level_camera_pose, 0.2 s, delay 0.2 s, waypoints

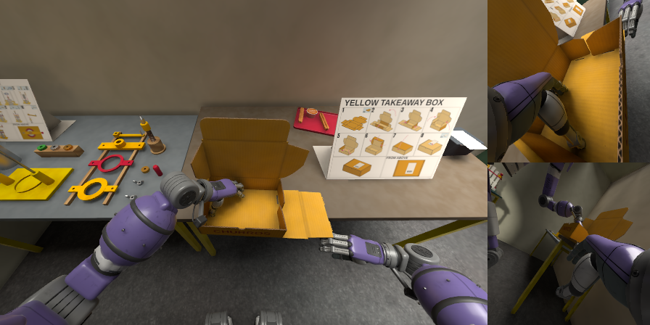R 287 606 122, -63 76 17, -74 -65 20, 62, tips 15 8 124, 21 85 125, 4 86 125, -13 86 122. L -55 525 256, 2 100 3, -80 3 -60, 96, tips 15 14 122, 21 -106 124, 4 -107 125, -13 -106 121. Base. Head -1 50. Camera 1319, 0 76 65, 100 0 0
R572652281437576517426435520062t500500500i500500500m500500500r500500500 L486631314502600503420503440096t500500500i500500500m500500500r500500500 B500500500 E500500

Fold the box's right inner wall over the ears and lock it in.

R572651287437576514425436517063r500501500 L486635313502600503419503441090t500494502m500511502
